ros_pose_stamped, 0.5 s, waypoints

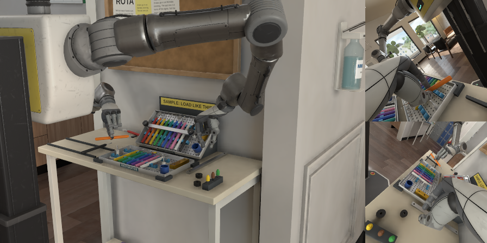R 474 -271 116, 0 0 -100, 0 100 0, 6, tips 16 33 134, 18 62 135, 7 48 68, -11 46 60. L 438 154 86, -23 -36 -90, 44 79 -43, 0, tips 16 -38 134, 18 -60 135, 7 -48 68, -11 -46 61. Camera -645 -1021 545, 77 59 -25, 60 -80 -1
right_pose: {position: {x: 0.4736, y: -0.2706, z: 0.1162}, orientation: {x: -0.002, y: 1.000, z: 0.001, w: 0.000}}
right_gripper: {position: 0.0056}
right_thumb: {thumb_x: 0.0158, thumb_y: 0.0334, thumb_z: 0.1338}
right_index: {index_x: 0.0178, index_y: 0.0620, index_z: 0.1346}
right_middle: {middle_x: 0.0070, middle_y: 0.0483, middle_z: 0.0681}
right_ring: {ring_x: -0.0108, ring_y: 0.0464, ring_z: 0.0599}
left_pose: {position: {x: 0.4380, y: 0.1540, z: 0.0856}, orientation: {x: -0.250, y: -0.943, z: 0.210, w: 0.064}}
left_gripper: {position: 0.0004}
left_thumb: {thumb_x: 0.0165, thumb_y: -0.0377, thumb_z: 0.1336}
left_index: {index_x: 0.0179, index_y: -0.0602, index_z: 0.1354}
left_middle: {middle_x: 0.0073, middle_y: -0.0484, middle_z: 0.0679}
left_ring: {ring_x: -0.0107, ring_y: -0.0461, ring_z: 0.0606}

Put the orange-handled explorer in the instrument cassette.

right_pose: {position: {x: 0.4736, y: -0.2707, z: 0.1162}, orientation: {x: -0.002, y: 1.000, z: 0.001, w: 0.000}}
right_gripper: {position: 0.0051}
right_thumb: {thumb_x: 0.0160, thumb_y: 0.0334, thumb_z: 0.1339}
right_index: {index_x: 0.0177, index_y: 0.0621, index_z: 0.1346}
right_middle: {middle_x: 0.0070, middle_y: 0.0483, middle_z: 0.0680}
right_ring: {ring_x: -0.0108, ring_y: 0.0464, ring_z: 0.0598}
left_pose: {position: {x: 0.4330, y: 0.1015, z: 0.0524}, orientation: {x: 0.011, y: -0.974, z: 0.225, w: -0.004}}
left_gripper: {position: 0.0002}
left_thumb: {thumb_x: 0.0174, thumb_y: -0.0487, thumb_z: 0.1301}
left_index: {index_x: 0.0187, index_y: -0.0498, index_z: 0.1317}
left_middle: {middle_x: 0.0073, middle_y: -0.0484, middle_z: 0.0677}
left_ring: {ring_x: -0.0107, ring_y: -0.0458, ring_z: 0.0606}
